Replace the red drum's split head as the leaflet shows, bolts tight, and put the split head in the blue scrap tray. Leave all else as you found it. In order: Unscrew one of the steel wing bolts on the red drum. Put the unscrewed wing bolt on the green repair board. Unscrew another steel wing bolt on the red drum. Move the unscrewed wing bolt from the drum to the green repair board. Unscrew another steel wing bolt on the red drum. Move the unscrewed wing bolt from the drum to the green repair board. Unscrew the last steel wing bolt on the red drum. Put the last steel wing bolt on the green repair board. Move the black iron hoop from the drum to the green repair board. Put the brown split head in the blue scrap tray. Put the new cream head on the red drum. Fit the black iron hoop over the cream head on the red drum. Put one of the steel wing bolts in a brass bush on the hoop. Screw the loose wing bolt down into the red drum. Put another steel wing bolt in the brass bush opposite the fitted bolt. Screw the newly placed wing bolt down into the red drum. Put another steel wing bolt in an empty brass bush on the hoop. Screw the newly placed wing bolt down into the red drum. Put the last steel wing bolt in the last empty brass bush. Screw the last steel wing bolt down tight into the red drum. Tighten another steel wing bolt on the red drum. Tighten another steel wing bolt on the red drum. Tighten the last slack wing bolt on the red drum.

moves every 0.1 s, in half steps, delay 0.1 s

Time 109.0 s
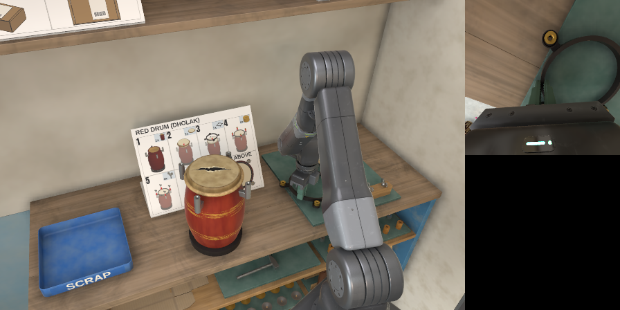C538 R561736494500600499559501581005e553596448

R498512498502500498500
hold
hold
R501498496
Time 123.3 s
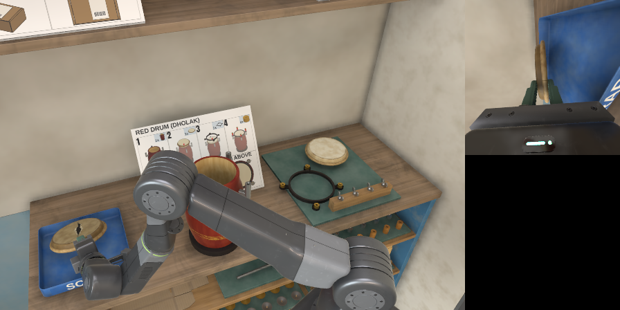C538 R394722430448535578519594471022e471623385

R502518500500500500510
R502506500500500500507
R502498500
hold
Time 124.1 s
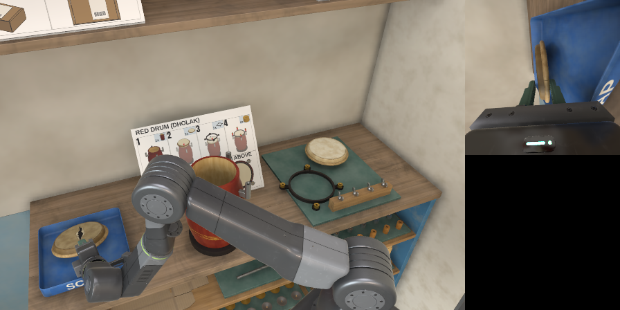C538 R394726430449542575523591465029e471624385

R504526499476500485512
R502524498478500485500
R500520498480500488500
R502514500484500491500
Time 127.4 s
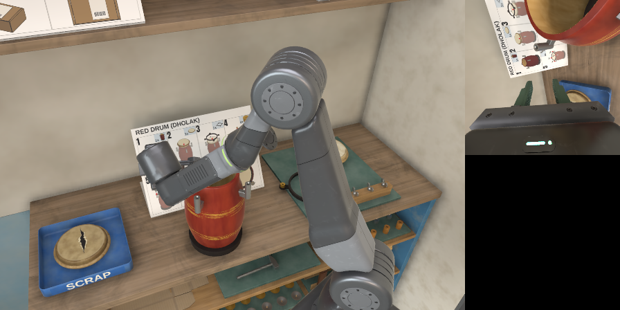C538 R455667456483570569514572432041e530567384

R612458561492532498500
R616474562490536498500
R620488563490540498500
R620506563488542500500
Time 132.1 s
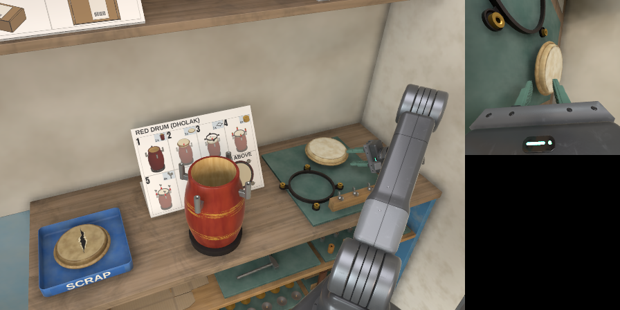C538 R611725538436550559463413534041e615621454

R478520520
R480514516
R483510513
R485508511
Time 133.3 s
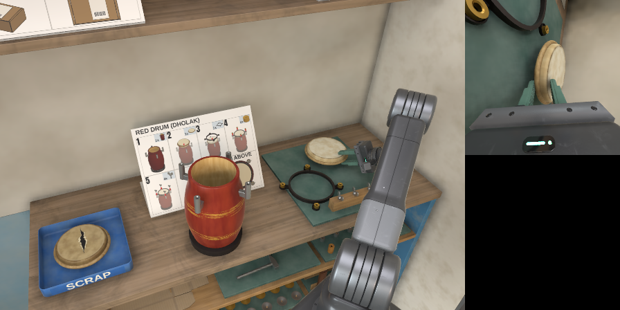C538 R605729543436549559464413533031e613625458

hold
R498500498498500500493
hold
hold
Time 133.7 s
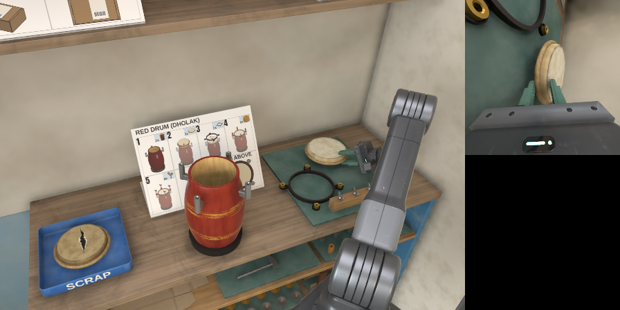C538 R605729543436549559464413533030e613626458

R501494496504500503500
R503486495507500507500
R505478495510500510500
R503468495514500513492
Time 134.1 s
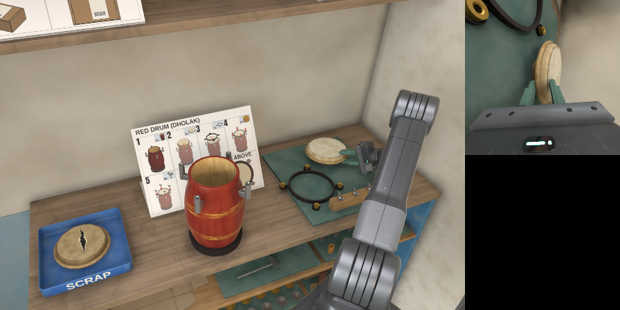C538 R606726542433543561469410529027e615626457

R503458495519500518500
R503450495522500523500
R503442496522500523493
R501438496518500520500
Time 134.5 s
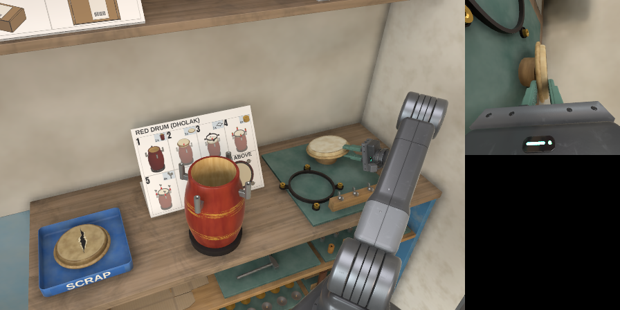C538 R607716542429523566483403515022e619626454

R490446490512498513500
R473456480505494505493
R446448463502486502500
R421438447502478502500
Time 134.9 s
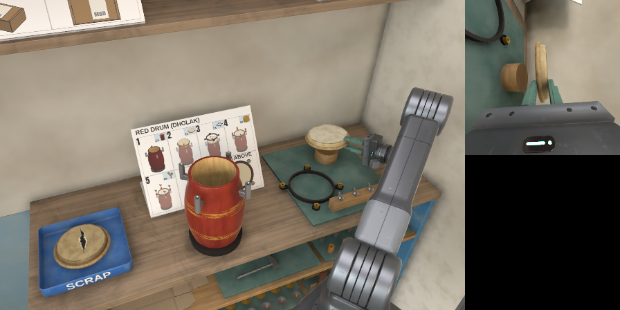C538 R601705537424515563488401510022e617619452

R407432436502474500500
R403430434502474502500
R404430432502474502500
R404432432502474502500
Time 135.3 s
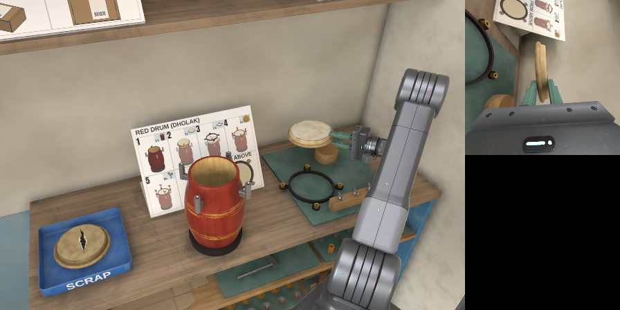C538 R581691523414514549488401506022e607604447

R404432432502472502500
R404432432502472502500
R404434430501472504500
R402436427501472504500
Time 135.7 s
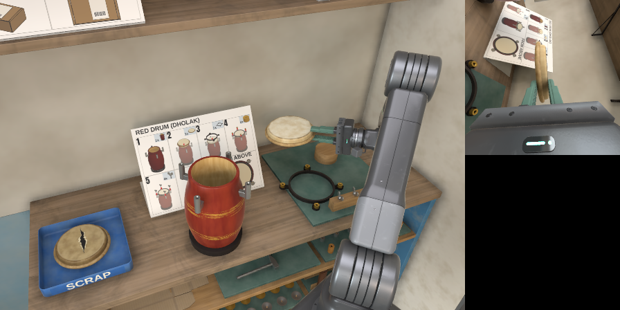C538 R560676509406511531489401503022e595591440

R402438427499470504500
R403442425499468504500
R401448423501466504500
R400456419501462504500
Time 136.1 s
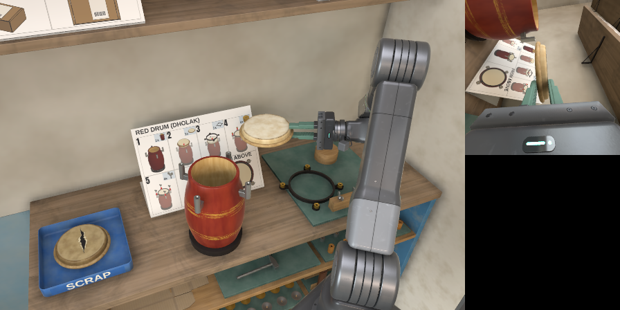C538 R539664493401509509491400501022e583582433

R399472414501458506500
R399486412498454508500
R407498416499456506500
R416506422499462506500
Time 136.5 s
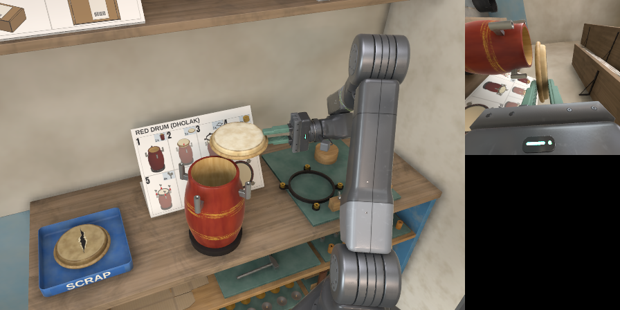C538 R518660474403504477496400499022e571580433

R431510437499474504500
R448512453500484502500
R466508467500490502500
R478506479500494502500
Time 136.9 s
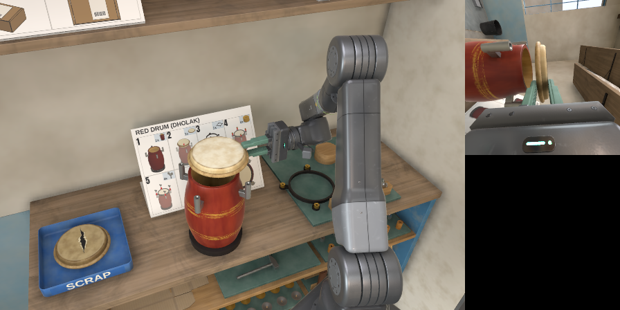C538 R507663464407502463498400499022e563582434

R490502490
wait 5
R501498496
hold
hold
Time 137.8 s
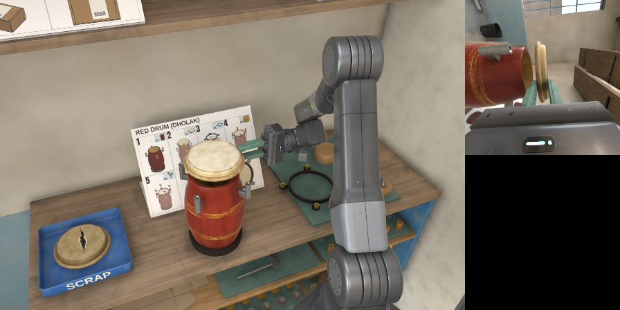C538 R505663463407502462499400499022e562582434

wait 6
R497498495505500487500
R493498494511500476500
R493500494511500476500
R495508497507500483500
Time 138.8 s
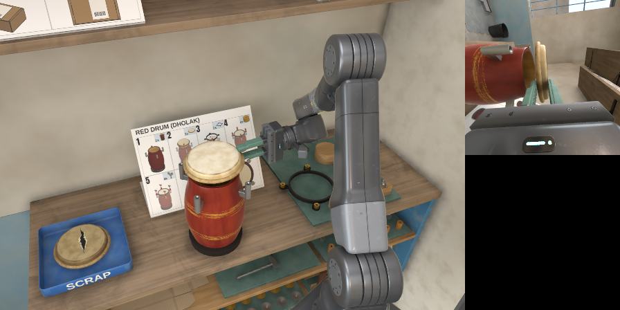C538 R504663462408514463487401494022e561577428

R496512497504500491500
R499514496
R502512498
R504508499500500502500
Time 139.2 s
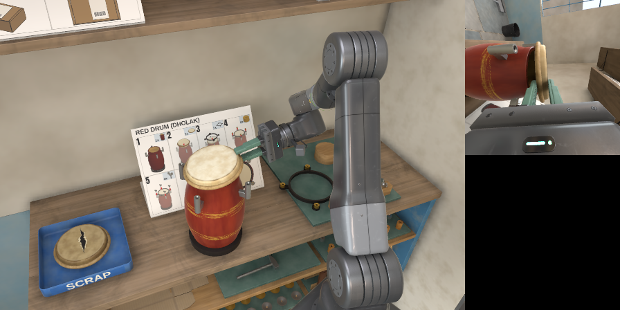C538 R504666462409521463481402492022e560578428

R504512499497500505500
R506518501496500509500
R506522501495500513500
R504522501495502513500
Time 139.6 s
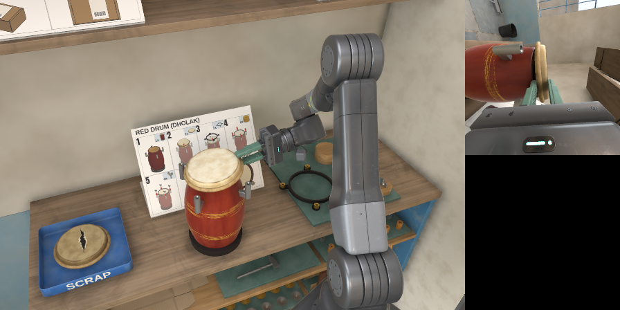C538 R505669462409514462487401495022e560582435

R504522499495502513500
R504528501496502509510
R502526500497500504506
R498500502500500500500
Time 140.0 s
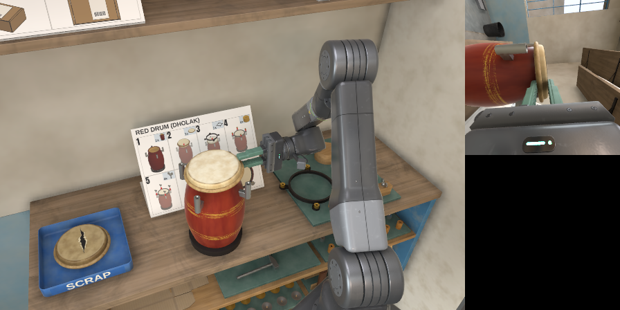C538 R505670462407501463500400499021e561587440

hold
hold
R499500496501500496494
hold
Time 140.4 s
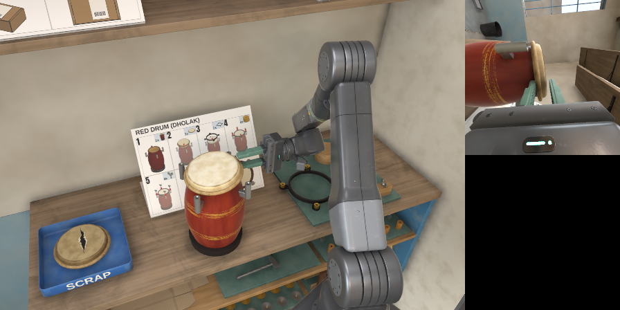C538 R505671463407501463499400499022e561586439

hold
hold
hold
R500498498500500500506
R502498498
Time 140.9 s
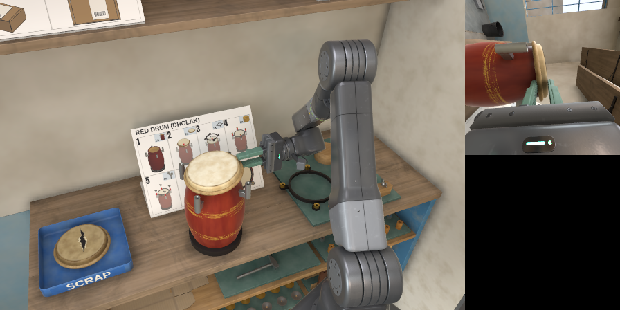C538 R505671463407502463498400499022e561586439

R502500498
R502506498
R500512498
R500514498
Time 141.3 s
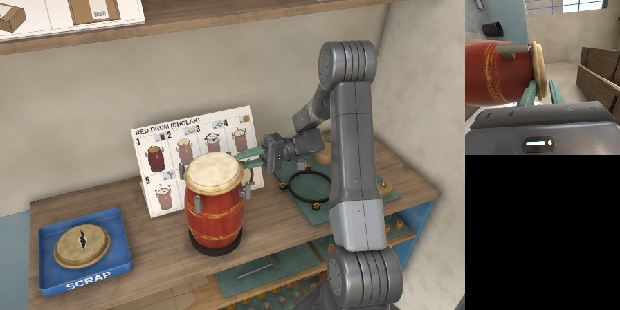C538 R505672463407502463498400499028e561587440

R501512496
R503512496
R502508498
R502504498
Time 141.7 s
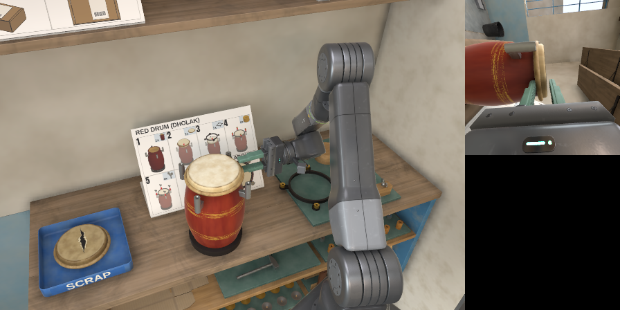C538 R506675463407502463498400499028e561589442

R508500500
R516498503
R523492507
R529486510502500498500
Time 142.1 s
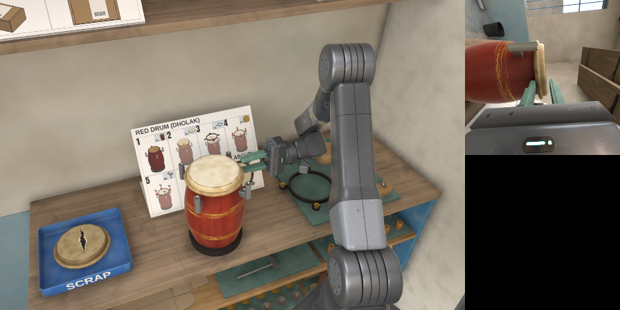C538 R509674465407502463498400499028e563589443

R536474511504498491500
R539464510505498485500
R525472505504500489500
hold
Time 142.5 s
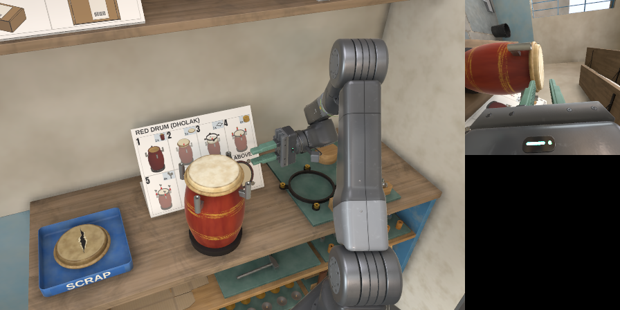C538 R516669467408510463491401496028e567584437

R498500500500500498500
R498500498
hold
hold
hold
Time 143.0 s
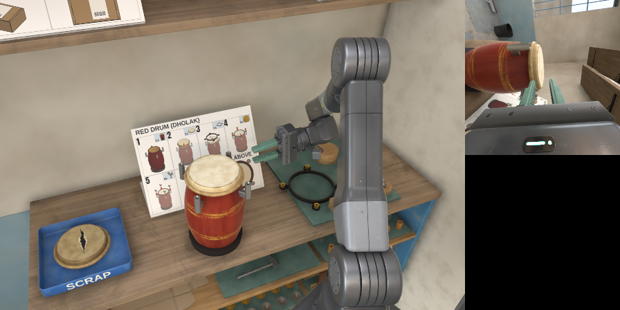C538 R516669467408511463490401496028e567583437

R511516504502498488500
R524536511506496473500
R543560519511492453500
R558582528517488438500
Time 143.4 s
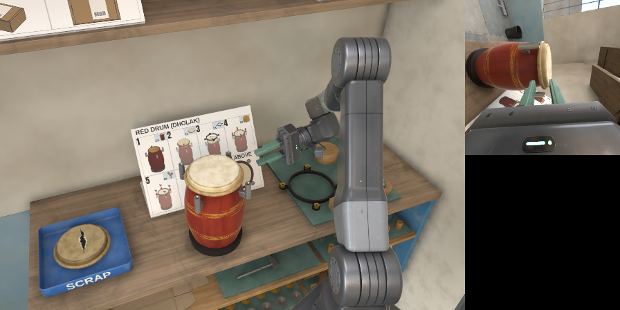C538 R521676470413530461471405491028e566583436

R569592532524486431500
R572594535530482431500
R576590538536476434500
R576590540539472438500
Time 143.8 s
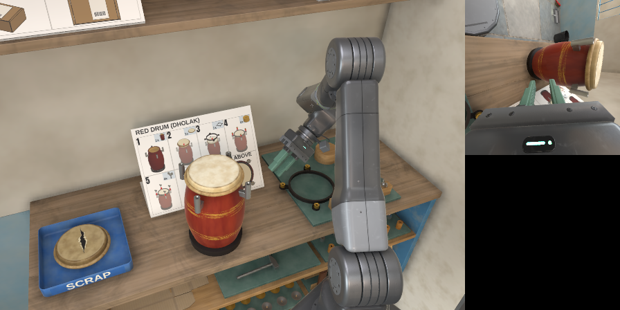C538 R537697479445575463433434467028e562584437

R577588542544468444500
R575584542547464448497
R569578541546462456500
R564572537542462464500
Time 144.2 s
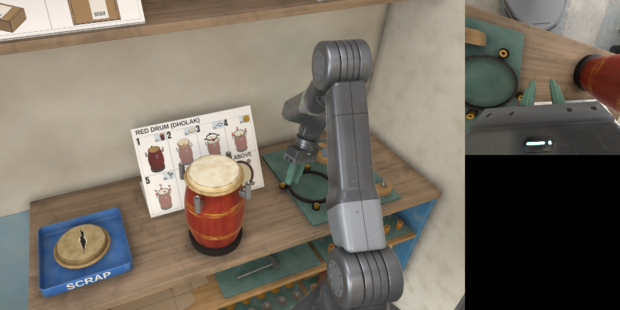C538 R553715488484597482429476434028e556586439

R549560530534466472497
R534546521526474481500
R518532510514486491500
R506520501
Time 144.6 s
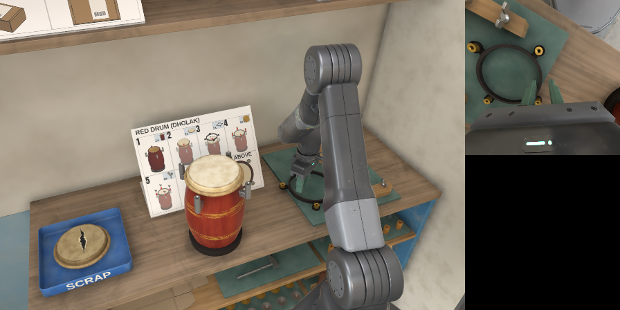C538 R561726494500600499441499419025e554590443

R501510496502500498500
hold
hold
hold
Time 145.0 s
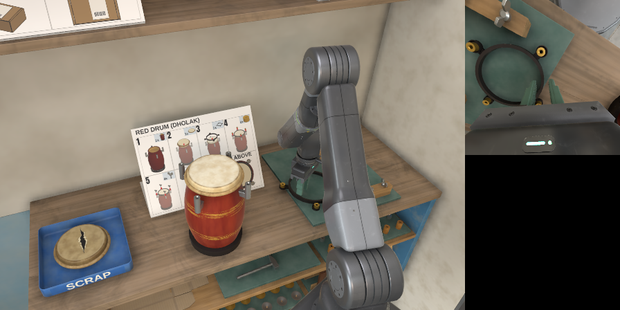C538 R561727494500600500441500419025e554591443

hold
R499516496
R499532496
R501536496
R501530496
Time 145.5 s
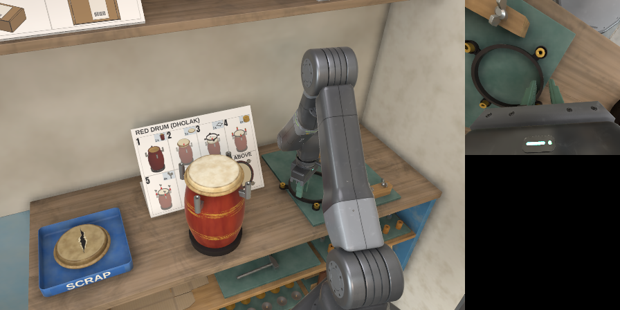C538 R561732493500600500441500419025e553594447

R500524498
R500520498
R500512498
hold
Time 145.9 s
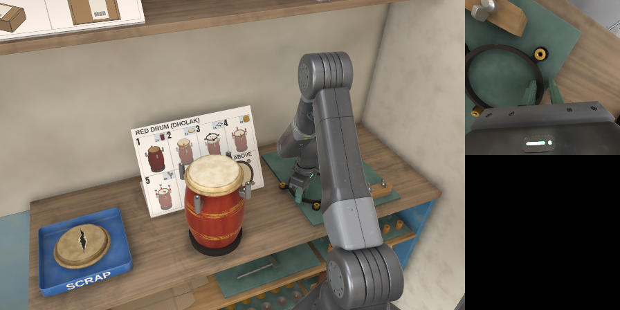C538 R561738493500600500441500419025e553598449

hold
R498498498500500500475
hold
R500498498
hold
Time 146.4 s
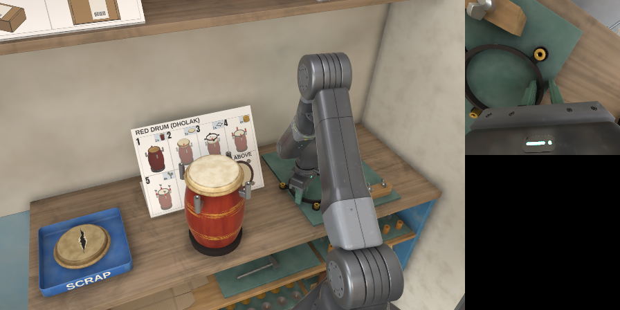C538 R561738493500600500441500419023e553598449

hold
hold
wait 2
R498478498
R498460498
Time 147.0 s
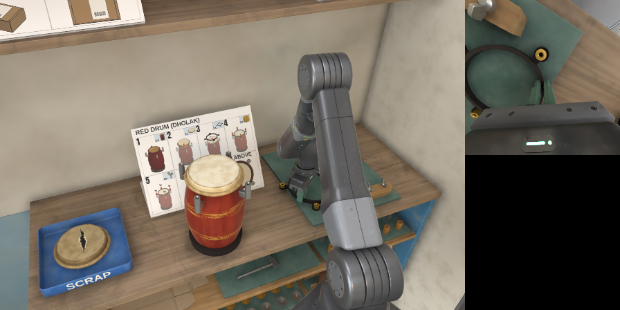C538 R561737493500600500441500419005e553597449

R500448498
R500440498502498498500
R494416499502496498500
R486392497502492498500
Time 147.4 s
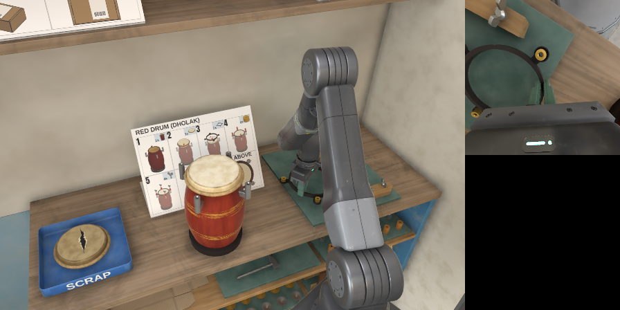C538 R561726493500600499442499418005e554588441

R476380495502488498500
R472378496502484498500
R470378496502484498500
R468380496502482500500
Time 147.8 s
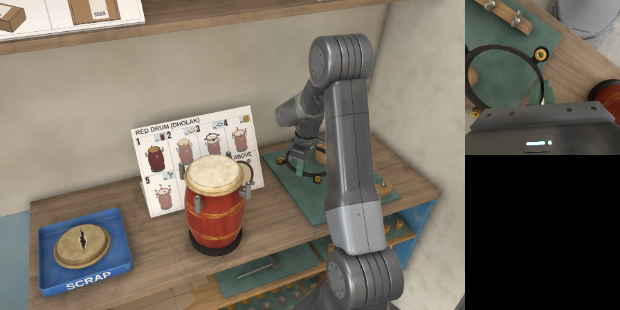C538 R556701493500600500450500413005e555576424

R465380491502482500500
R460384484502480498500
R455390472502478498500
R445400458502474500500
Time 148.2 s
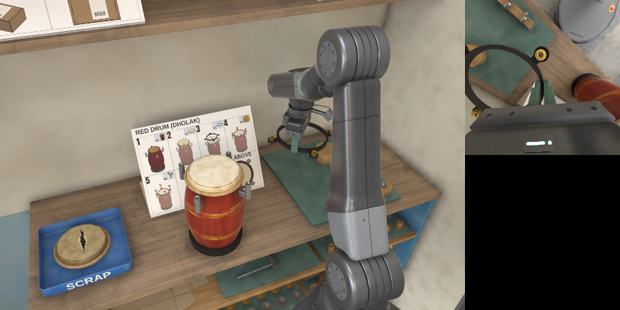C538 R548676490500600500463500407005e555568409

R437420440502472500500
R430442423502470500500
R426468412500468500500
R423486407500466500500
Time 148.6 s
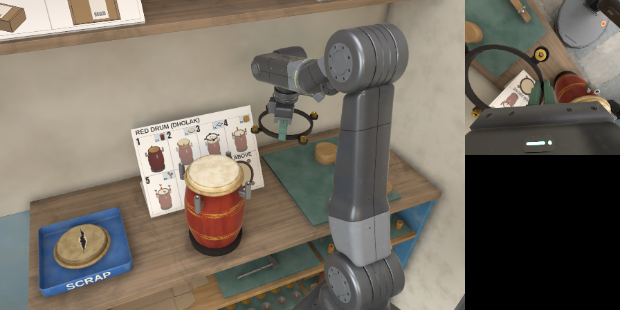C538 R534661476500600500484500401005e555563393

R421498406502458500500
R421502408502452500500
R423506415502450500500
R429508427502448502500
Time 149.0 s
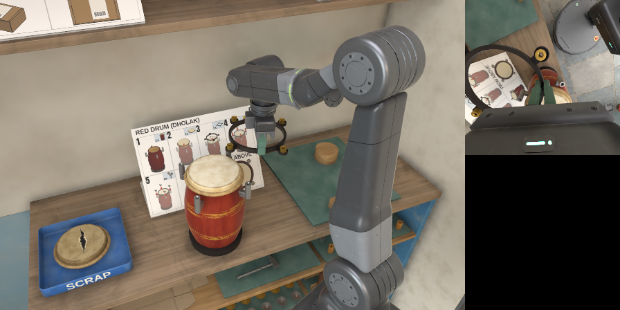C538 R517661456501600500517500402005e556561382

R441510441502452502500
R454508456502462502500
R469506469502474500500
R481502482502486500500
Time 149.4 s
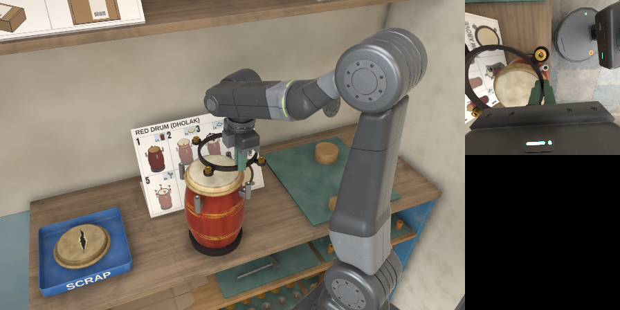C538 R505663444500600500548500412005e555561380

R491498492502494502500
hold
hold
R500498500
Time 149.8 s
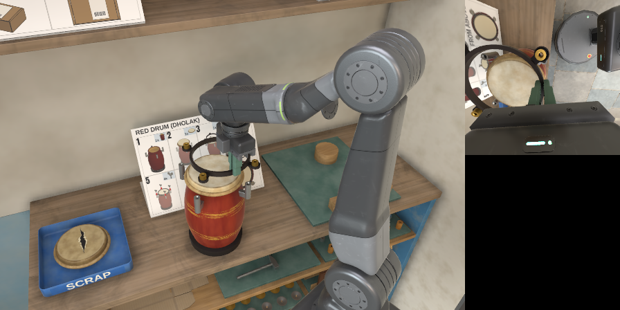C538 R503663443500600500552500415005e555561379

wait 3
R502498500
hold
hold
R500496500504500503500
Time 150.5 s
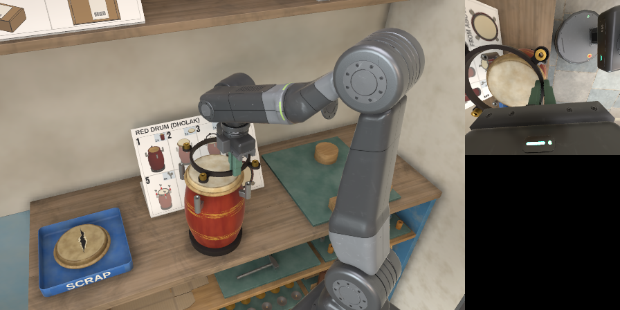C538 R503664443500600500552500415005e554561380

hold
hold
R500496498502500500500
hold
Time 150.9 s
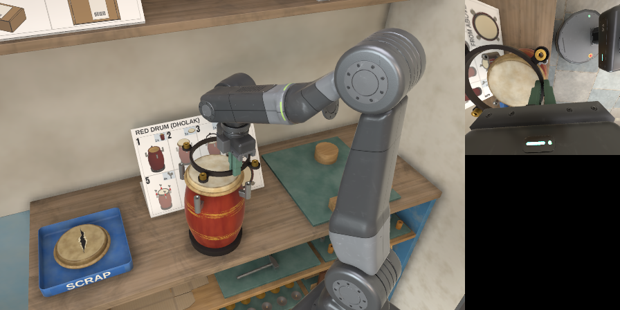C538 R503664443500600500552500415005e555561379

hold
hold
R488506489502500500500
R478516479500500498500
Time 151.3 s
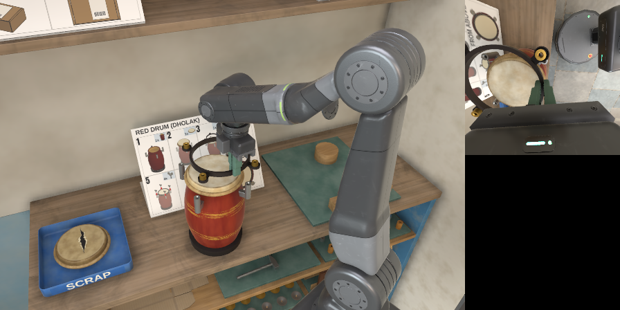C538 R502664442500600500552500414005e554561379

R480520480
R488522487
R497520495
R500516498
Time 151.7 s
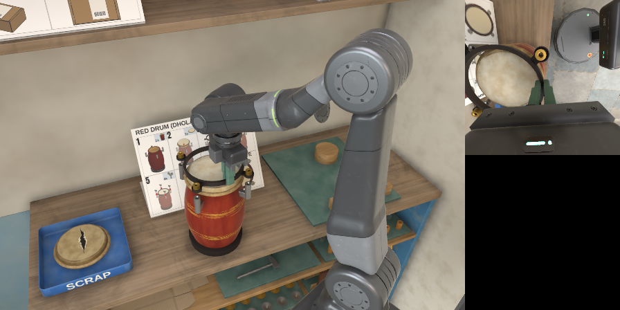C538 R499670439502600500552499415005e551561381

R502512500
R500512500500500500510
R500508500
hold
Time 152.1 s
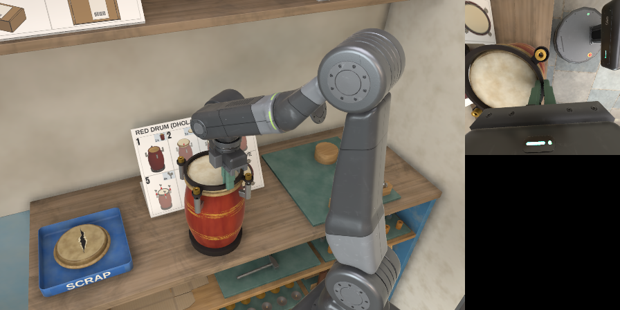C538 R499673439502600499552498415005e549562383

R502498498
hold
hold
hold
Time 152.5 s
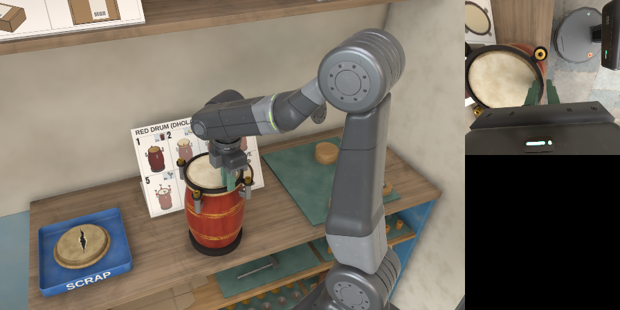C538 R499672439502600499552499415015e549562382

R500496500
R500490500500500500506
R502478498
R502468498500500500510
R500462500
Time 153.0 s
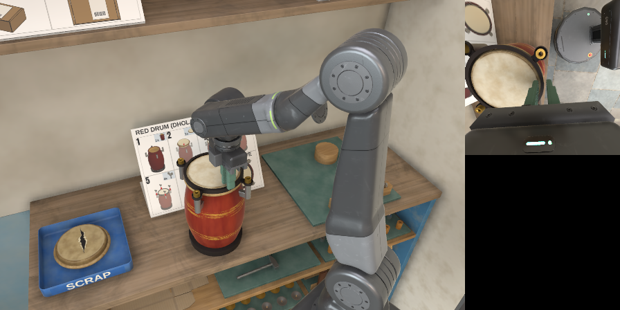C538 R499669439502600499552499415015e551561381

R500464500
R502478498
hold
hold
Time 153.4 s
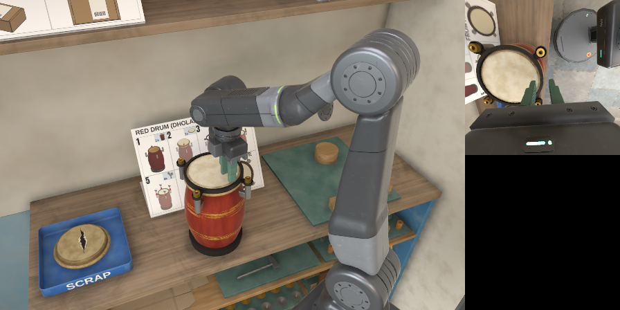C538 R499663439501600500552499415025e553561379

hold
hold
R521494508
R544492517500504500500
R576496530502518500500
